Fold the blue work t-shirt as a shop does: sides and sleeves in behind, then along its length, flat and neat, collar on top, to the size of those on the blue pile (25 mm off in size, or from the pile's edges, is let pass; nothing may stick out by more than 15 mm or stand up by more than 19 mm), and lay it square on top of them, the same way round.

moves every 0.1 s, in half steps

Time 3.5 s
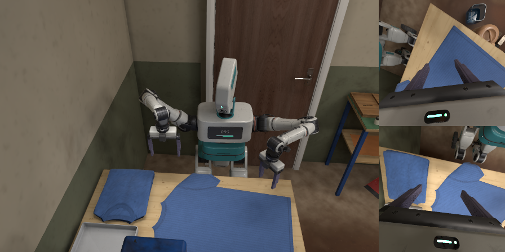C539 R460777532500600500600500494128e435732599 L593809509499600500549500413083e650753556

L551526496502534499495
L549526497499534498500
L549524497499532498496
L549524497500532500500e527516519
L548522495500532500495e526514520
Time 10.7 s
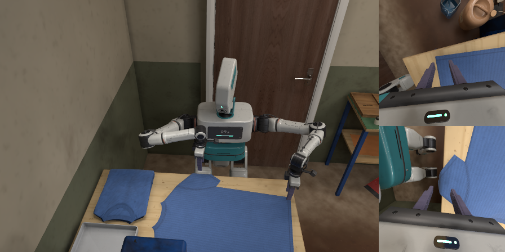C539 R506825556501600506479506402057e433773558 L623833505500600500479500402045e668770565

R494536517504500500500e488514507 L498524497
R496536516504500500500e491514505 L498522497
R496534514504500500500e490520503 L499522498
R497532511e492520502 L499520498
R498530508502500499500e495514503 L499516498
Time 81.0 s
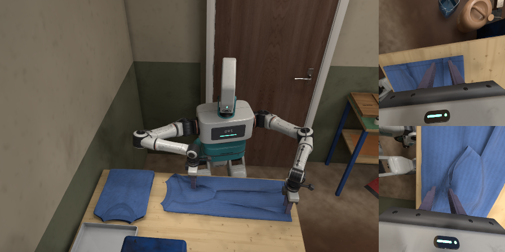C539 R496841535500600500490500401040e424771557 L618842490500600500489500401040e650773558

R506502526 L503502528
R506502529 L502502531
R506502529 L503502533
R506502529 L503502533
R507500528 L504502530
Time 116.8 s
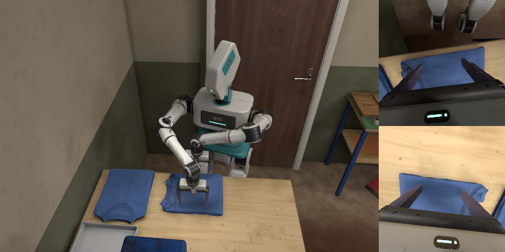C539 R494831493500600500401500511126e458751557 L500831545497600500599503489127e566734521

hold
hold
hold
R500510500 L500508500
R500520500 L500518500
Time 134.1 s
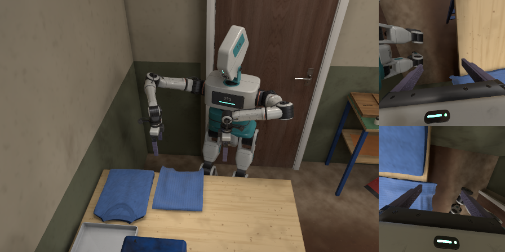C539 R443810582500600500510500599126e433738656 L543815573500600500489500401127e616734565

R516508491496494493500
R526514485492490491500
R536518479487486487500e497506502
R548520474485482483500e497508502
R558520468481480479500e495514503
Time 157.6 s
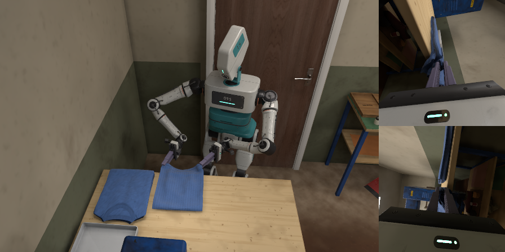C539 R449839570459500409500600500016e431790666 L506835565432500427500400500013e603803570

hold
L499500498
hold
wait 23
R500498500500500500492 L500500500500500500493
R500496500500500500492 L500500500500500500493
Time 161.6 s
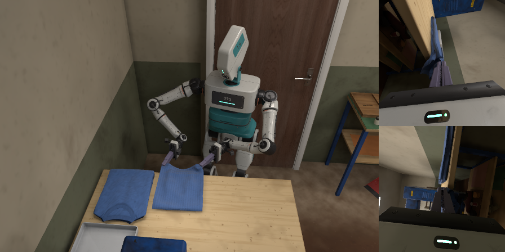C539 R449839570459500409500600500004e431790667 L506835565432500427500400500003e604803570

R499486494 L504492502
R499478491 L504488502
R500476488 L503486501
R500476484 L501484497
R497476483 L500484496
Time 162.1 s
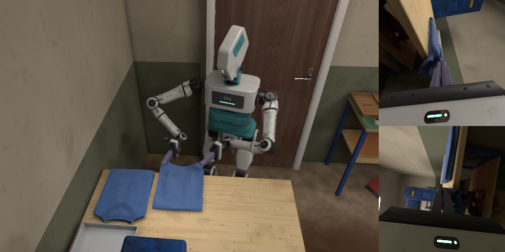C539 R448834567459500409500600500004e430788667 L507832565432500427500400499003e605802569

R499476482502500499500 L501482490502500499500e501482490
R499478482504500500500 L501480486
R498478480e497482490 L498482480503500501500
R498480480 L497484479503500501500
R499486482502500499500 L498486480
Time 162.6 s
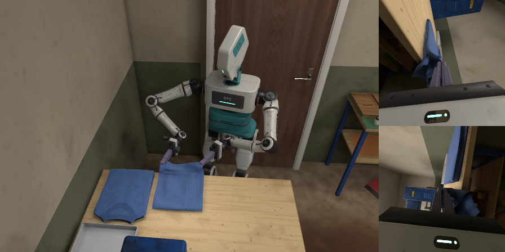C539 R448827562459502409500600502004e429784665 L506827561432502427500400497003e606797566

R499490487 L499486482502500499500
R499492491 L498492489
hold
hold
hold
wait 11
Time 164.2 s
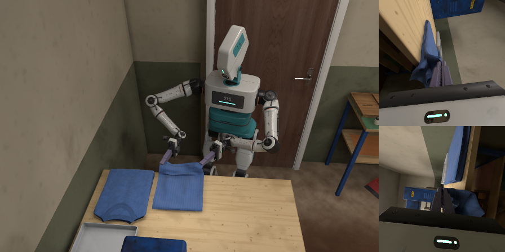C539 R448826560459503409500600503004e429783665 L506825558432503427500400497003e607795565

hold
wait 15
R499492491503500501500 L498492489503500501500
R498484480504500500500 L498482480
R498478473504500500500 L498476473504500500500
R497476472504500500500 L497476472
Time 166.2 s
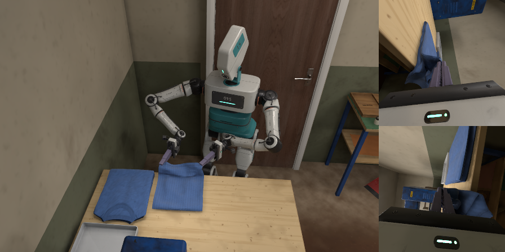C539 R447822556459505409500600506004e429781664 L506821554432505427500400494003e609792564

R496474470504500500500 L495472468504500500500
R497472467504500500500 L496468465504500500500e512464486
R498470464504500500500 L498466464504500500500
R497468463506500499500e500476481 L497464463506500499500
R496466461506500499500e501472478 L496464458506500499500
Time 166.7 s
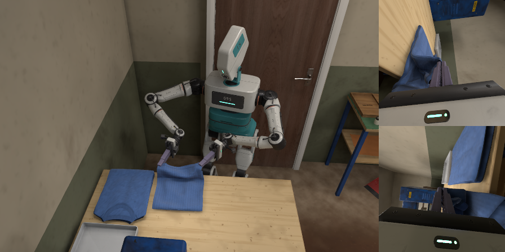C539 R446814546459510409501599510004e429777660 L505812544432508427499401489003e613783561

R495464459506500499500 L495462456506500499500
R496464458506500499500 L497462455506500499500
R496460458507498500500 L497458455506500499500
R495460459507500500500 L497456455507500500500
R496458458509500499500 L495456456509500499500e516456495
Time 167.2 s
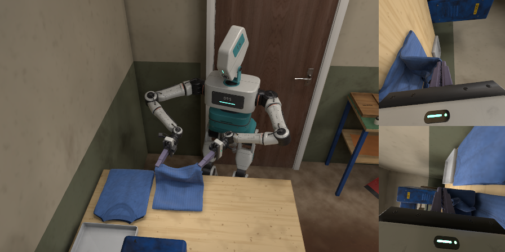C539 R445804534459516410501599517004e430771654 L503801532432514428498402483003e618773559

R496458458509500499500 L496454454509500499500e514450496
R496456458508500498500 L494454455509500499500
R496458458508500498500 L494454455508500498500
R496460458509500499500 L496456454508500498500
R495460456509500499500e515466470 L498456453507500500500
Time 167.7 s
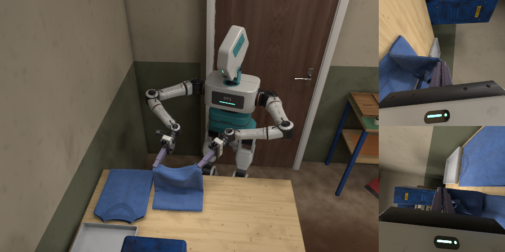C539 R444792523460524412502597525004e433763646 L502788519432520429497403475003e621761559

R495460456509500499500e518462468 L496460454507500500500
R497462455509500499500 L495462452509500499500
R497464455509500499500 L495462452511500498500
R495464456509500499500 L495462452509500499500
R495468456509500499500 L496466454509500499500
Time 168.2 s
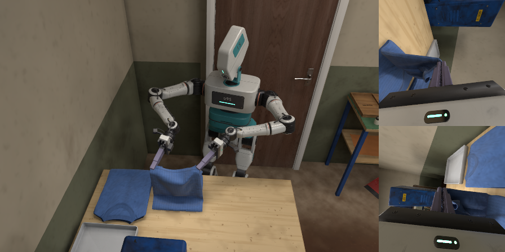C539 R442782510460531414503594533004e438754638 L501778506432526431497406467003e621753560

R495472456509500499500 L496472454509500499500e490462506
R496474458509500499500 L496476454508500498500e485464506
R496476461506500499500 L495478456506500499500
R498482462506500499500 L496482458507500500500
R497488463504500500500 L497486460506500499500
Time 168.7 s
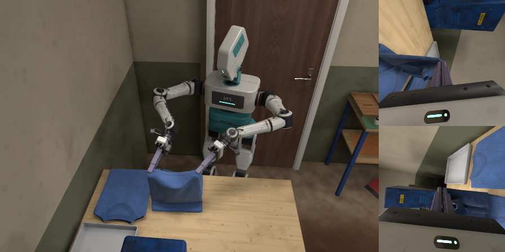C539 R441775499460538416504592539004e446749628 L499772493432532433496408460003e617745561

R498490464504500500500 L497488463504500500500
R495492468504500500500 L497490467504500500500
R498492473 L497494472
R498496485 L499496482
hold
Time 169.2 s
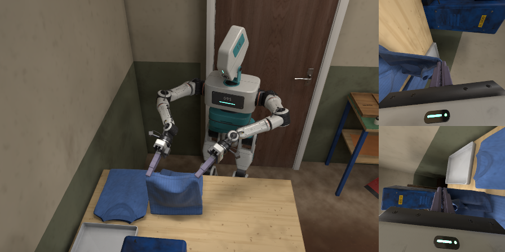C539 R440774492460540417504591541004e453749622 L499770486432534434495409458003e612742562

R500500500
hold
hold
hold
hold
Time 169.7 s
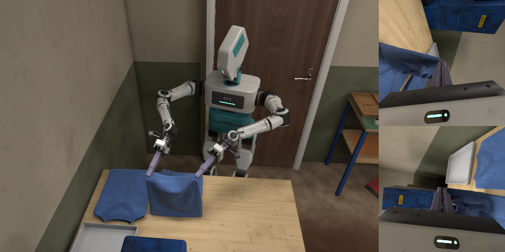C539 R440774492460539417504591541004e453749622 L499770486433534434495409458003e612742562

R500500500503500501500
hold
R500500500500500500500
R500500500
hold
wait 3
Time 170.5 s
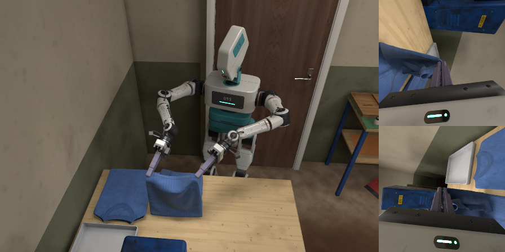C539 R441774492460540417504591542004e453749622 L499770486433534434495409458003e612742562

hold
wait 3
R501506513 L501508513
R502514527498500501500e475498524 L503516528498500501500
R502520536496500500500e467502531 L504520539496498500500
R503526540496500500500e465506535 L504522542496500500500
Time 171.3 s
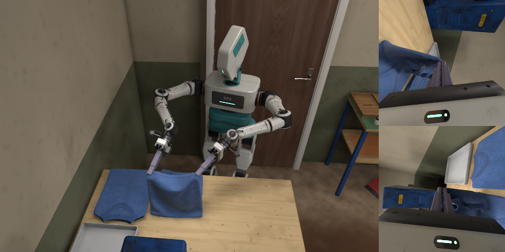C539 R441777498460538416504592539004e449749626 L499773493433532433496408460003e615745561

R505530544496500500500 L504528546496500500500
R506532545493500500500 L507532547494500501500
R504536546493500500500 L505538548491500501500
R503538545493500500500 L503540549491500501500e511532496
R505540544491500501500 L503540549491500501500
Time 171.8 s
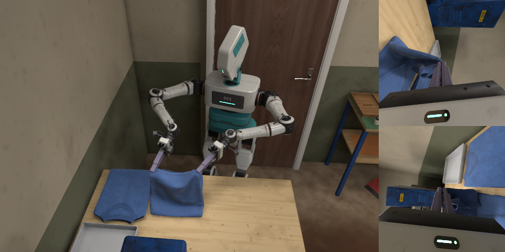C539 R442787510460531414503594533004e439754636 L501783506433526431497406467003e620753559

R503540545492500502500 L505540548491500501500
R504540542492500502500 L504542546492500502500
R504540539491500501500 L504542542492500502500
R504540535493500500500 L503542537493500500500
R502536531494500501500e490520518 L504538535493500500500
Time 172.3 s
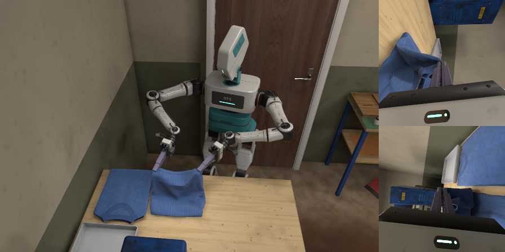C539 R444798521460524412502597525004e434763644 L502794518432520429497403474003e621764559

R502532527494500501500 L501534530494500501500
R502528520496500500500 L502528522496500500500
R502516511497500499500 L501516513
hold
hold
hold
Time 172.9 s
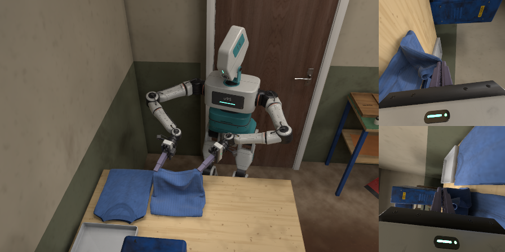C539 R444802525460521411502597522004e433767646 L502799522432518429498403477003e620770559

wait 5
R500498500
R499492498 L500494496e502488499
R500484496503500501500 L499488491502500499500
R499476494504500500500 L498482489504500500500
R500470493506500499500 L499478487504500500500
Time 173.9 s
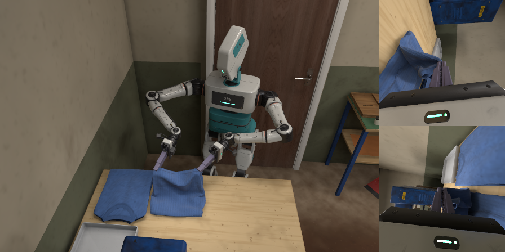C539 R444799524460523411502597524004e433765646 L502797520432520429497403476003e620767559

R499466491506500499500 L498474485504500500500
R499464491506500499500 L499470487507500500500
R499464494506500499500 L500468488507500500500
R500462496507500500500 L499466491506500499500
R501462497507500500500e505464497 L499466494508500498500
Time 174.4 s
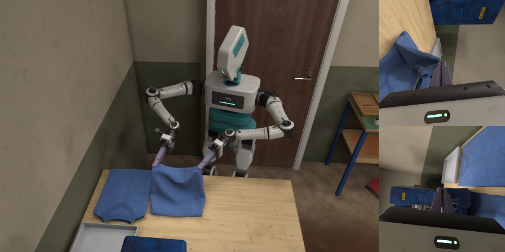C539 R444789522460529413503595530004e433758645 L502789517433524430497405470003e621760559

R501462497507500500500e505466497 L498466497509500499500
R499466498508500498500 L499466498507500500500
R499470498508502498500 L501468497506500499500
R499474498 L500474500506500499500
R500480500504500500500 L500478500504500500500
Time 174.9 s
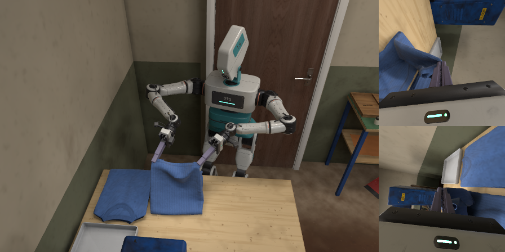C539 R444780522460534415504593536004e435751645 L502780516433529432496407464003e622752560

R500488500 L500488500e502482503
Le501490502
hold
hold
hold
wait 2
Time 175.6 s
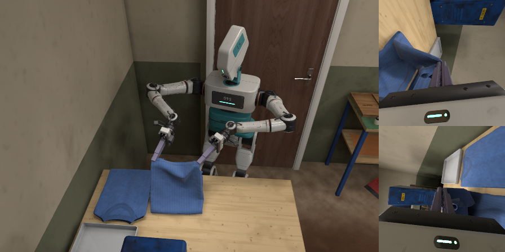C539 R444779522460536415504593537004e435750645 L502778516433530432496407463003e622750560

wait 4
R500496504 L499502503
R501494509 L499504503
R501490513 L499506505
R503490517 L500508507
R503488517 L500508507
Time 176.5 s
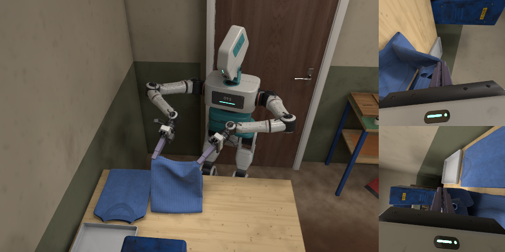C539 R444777524460535415504593537004e434749647 L502780517433530432496407463003e622751560

R500490516 L500506504
R502492515 L500506504
R502492511 L500506504
R501496506
hold
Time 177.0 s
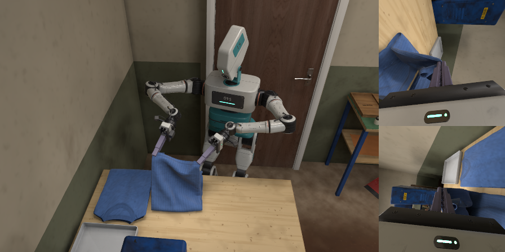C539 R445775528460536415504593537004e433749649 L502781518433530432496407463003e622752560

hold
hold
hold
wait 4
R498496489 L500488493
R498492480503500501500 L498476485503500501500
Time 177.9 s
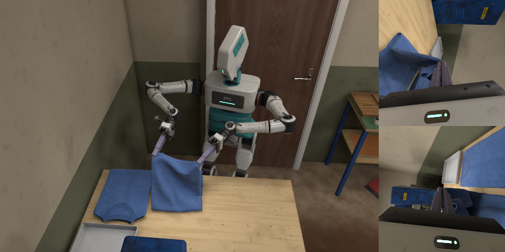C539 R444775527460535415504593537004e433748649 L502780518433530432496407463003e622752560

R497492472 L498470478
R499490466 L496468474503500501500
R497488463502500499500e519484473 L497466467503500501500
R496486458 L498468464503500498500
R497486455503500501500 L497472460
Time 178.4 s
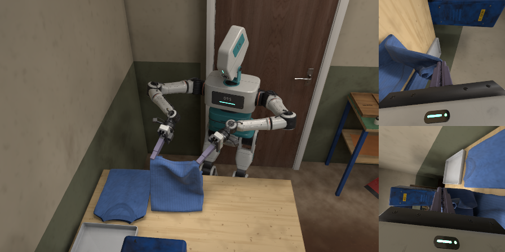C539 R443772517460537416504592539004e438745642 L501771510433532433496408460003e621746561

R496486454504500500500 L495476456503500501500
R494484450 L496480454503500501500e489482504
R494482450 L497482451
R495486452503500501500 L497486451502500499500
R494492455 L497492451
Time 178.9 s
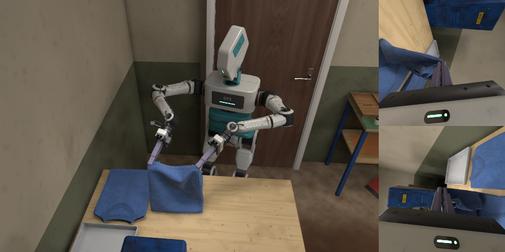C539 R442768504460540417504591542004e446744631 L500766497433534434495409458003e617742562

R495496456 L497498455
R496498461 L497506460
R497498467 L498510464
R497500476 L497510472
R499500487 L500506484
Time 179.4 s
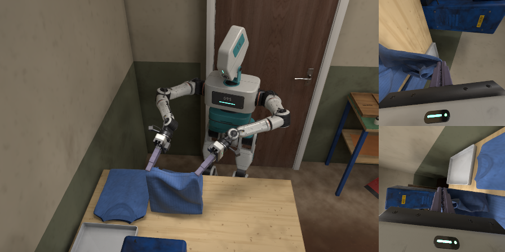C539 R441767494460540418504591542004e453745623 L499767486433534434495409458003e613744561

L500502496
hold
hold
R500500500
hold
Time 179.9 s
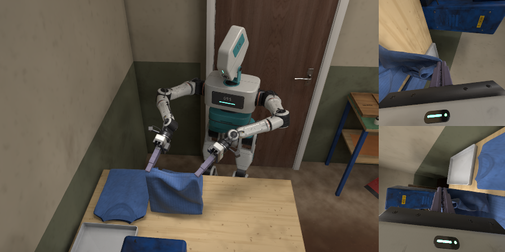C539 R441767493460540417504591542004e453746623 L499768486433534434495409458003e613744561

hold
hold
hold
hold
hold
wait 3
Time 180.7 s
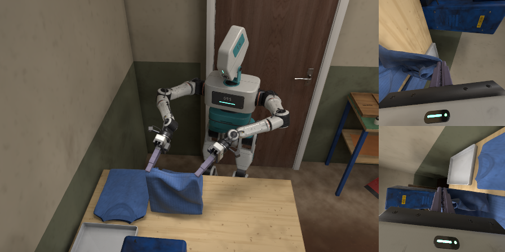C539 R441767493460540417504591542004e453746623 L499768486433534434495409458003e613744561

R502502515 L502502515
R503506533497500499500 L502504531
R503508545e464494537 L504508542498500501500
R504510546e466492541 L504512546
R508514549498500501500e466498541 L504516551498500501500
